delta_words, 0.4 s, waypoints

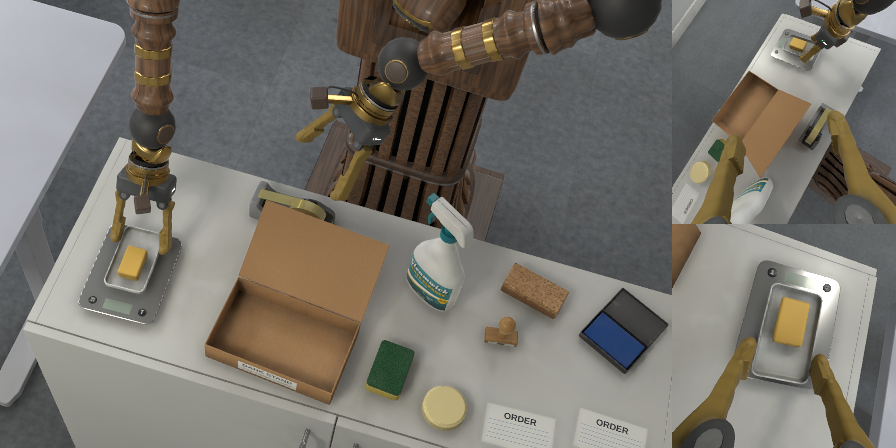R -209 1440 832, -11 88 -45, -97 1 25, 67. L 79 1219 844, -47 85 -24, -46 0 89, 100. Camera 1483, 7 85 52, 100 -8 0

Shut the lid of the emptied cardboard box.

R left 1 down 11 tipaway 0 open 15 L right 0 tipaway 0
